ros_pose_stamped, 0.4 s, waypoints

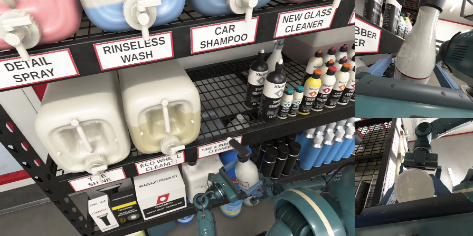R 304 219 775, 7 77 64, -99 12 -3, 77. L 302 220 841, 19 -95 25, -98 -19 3, 110. Camera -114 564 1552, 74 -16 -65, -27 -96 -7
right_pose: {position: {x: 0.3044, y: 0.2190, z: 0.7753}, orientation: {x: -0.293, y: 0.307, z: 0.594, w: 0.684}}
right_gripper: {position: 0.0772}
left_pose: {position: {x: 0.3024, y: 0.2205, z: 0.8407}, orientation: {x: 0.481, y: -0.380, z: 0.602, w: 0.511}}
left_gripper: {position: 0.1097}

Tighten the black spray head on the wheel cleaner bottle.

right_pose: {position: {x: 0.3044, y: 0.2191, z: 0.7758}, orientation: {x: -0.292, y: 0.307, z: 0.594, w: 0.684}}
right_gripper: {position: 0.0668}
left_pose: {position: {x: 0.3024, y: 0.2206, z: 0.8407}, orientation: {x: 0.482, y: -0.380, z: 0.602, w: 0.511}}
left_gripper: {position: 0.0697}
